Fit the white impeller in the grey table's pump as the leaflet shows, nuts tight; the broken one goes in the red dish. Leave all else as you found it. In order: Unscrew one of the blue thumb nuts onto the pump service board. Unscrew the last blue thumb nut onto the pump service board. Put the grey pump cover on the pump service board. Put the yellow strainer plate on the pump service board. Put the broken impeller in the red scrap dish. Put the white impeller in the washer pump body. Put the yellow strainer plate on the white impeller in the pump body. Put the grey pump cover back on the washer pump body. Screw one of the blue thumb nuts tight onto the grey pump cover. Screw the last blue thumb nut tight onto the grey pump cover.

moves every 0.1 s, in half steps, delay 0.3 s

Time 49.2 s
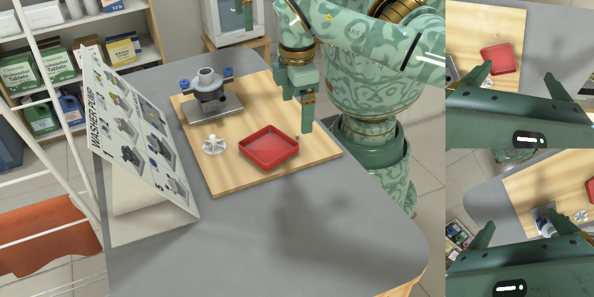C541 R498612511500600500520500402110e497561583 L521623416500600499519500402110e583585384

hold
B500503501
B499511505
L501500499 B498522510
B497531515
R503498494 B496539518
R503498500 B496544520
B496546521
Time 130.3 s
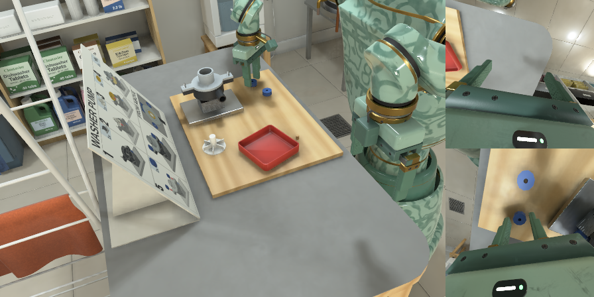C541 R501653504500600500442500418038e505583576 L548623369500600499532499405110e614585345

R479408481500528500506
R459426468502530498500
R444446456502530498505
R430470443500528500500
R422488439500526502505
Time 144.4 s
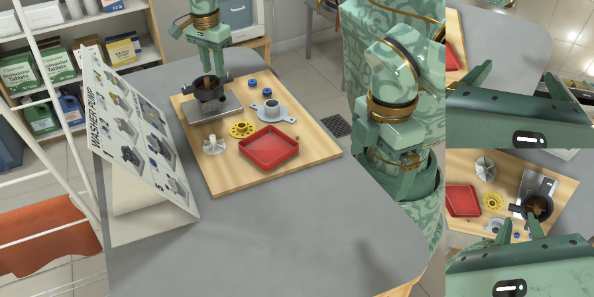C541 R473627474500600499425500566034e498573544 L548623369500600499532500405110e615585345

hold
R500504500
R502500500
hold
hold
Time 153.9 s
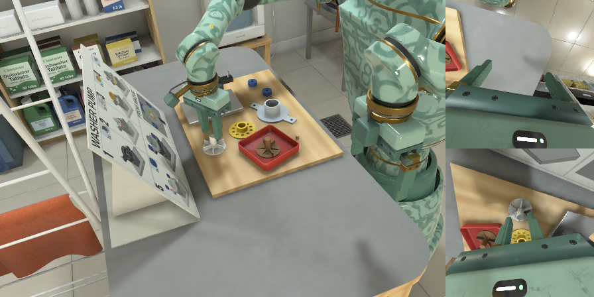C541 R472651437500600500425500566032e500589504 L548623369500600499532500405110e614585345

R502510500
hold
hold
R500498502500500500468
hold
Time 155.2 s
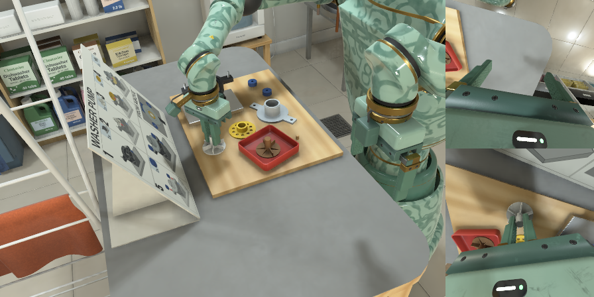C541 R472656437500600500425500566015e500591504 L548623369500600499532500405110e614585345

R502410504
R500404508
R501408526
R500422546
R497444570
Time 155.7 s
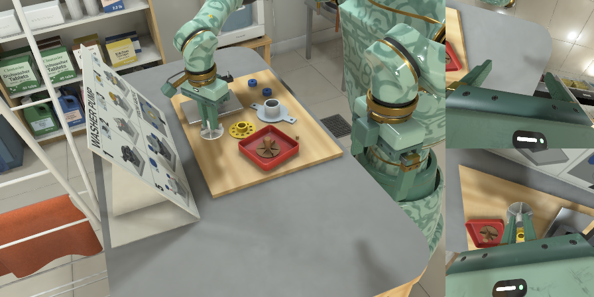C541 R472638438500600500425500566015e502580504 L548623369500600499532500405110e614585345

R495466590
R494484600
R496494602
R496502600
R496508594
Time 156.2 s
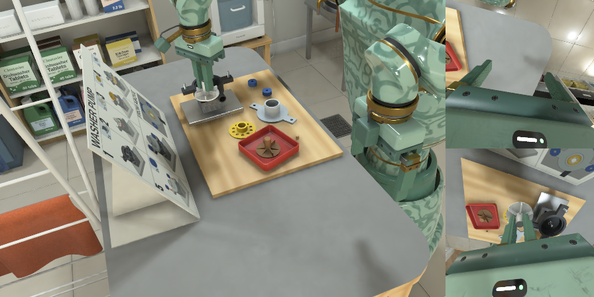C541 R471622454500600500425500566015e499570524 L548623369500600500532500405110e615585345

R497524574
R496538550
R499540526
R500530510
R502514504
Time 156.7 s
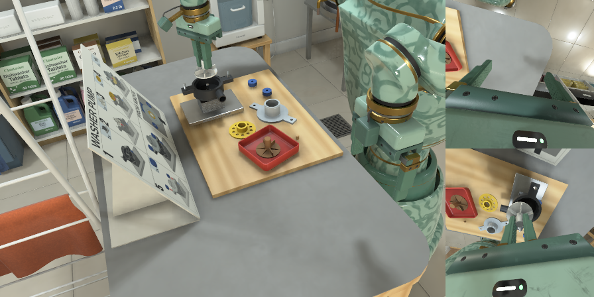C541 R470625477500600500425500566015e498572545 L548623370500600499532500405110e615585345

R502504502
hold
hold
hold
R500508500
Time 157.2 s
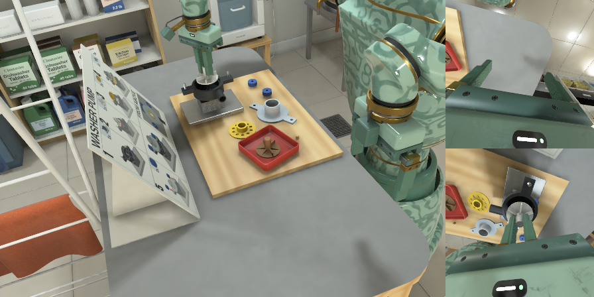C541 R469631480500600500425500566015e498574546 L548623369500600499532500405110e614585345

R500516500
R500522500
R500526500
R500524500
R500520500
R502518502
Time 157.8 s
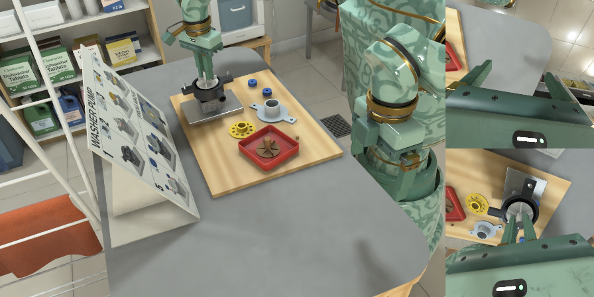C541 R469636479500600500425500566015e497576546 L548623369500600499532499405110e614585345

R502514502
R500506500
hold
hold
R500504500500500500517
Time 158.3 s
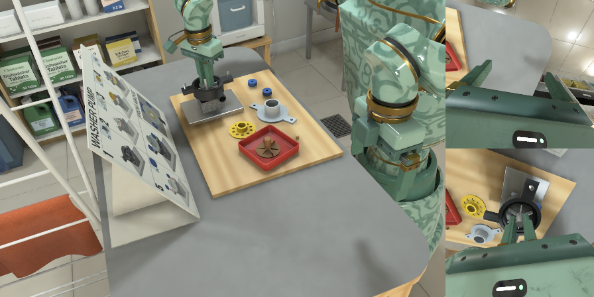C541 R469639479500600500425500566015e496579546 L548623369500600499532500405110e614585345

hold
hold
hold
hold
hold
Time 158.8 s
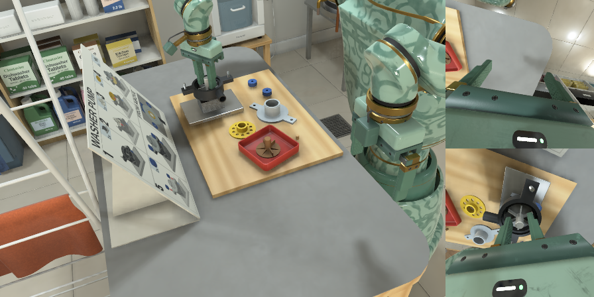C541 R469640479500600500425500566032e496579546 L548623369500600499532500405110e614585345

R502486502
R502472500
R504454498
R508444492500500500503
R519450477
R534468459500498500504
R548486440
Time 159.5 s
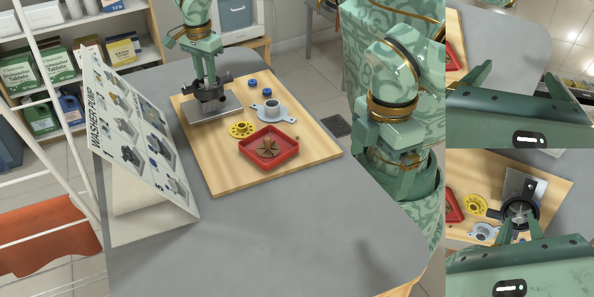C541 R470633479500600500425500566032e497574546 L548623369500600499532499405110e614585345

R559498426500500500503
R561510422
R559522426
R548546440
R536566455
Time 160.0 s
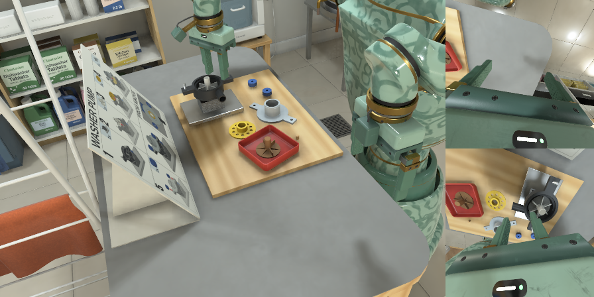C541 R481628464500600500424500565042e498572533 L548623369500600499532499405110e614585345

R521578475
R510576490500500500503
R504558498
R500536500
R500516500
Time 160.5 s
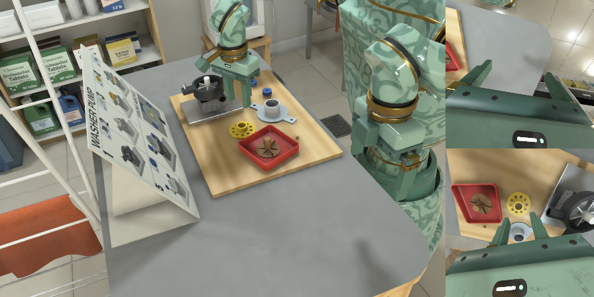C541 R491643452500600500424500565042e496581524 L548623369500600499531499405110e614585345

hold
hold
hold
hold
R500508502
R500516502
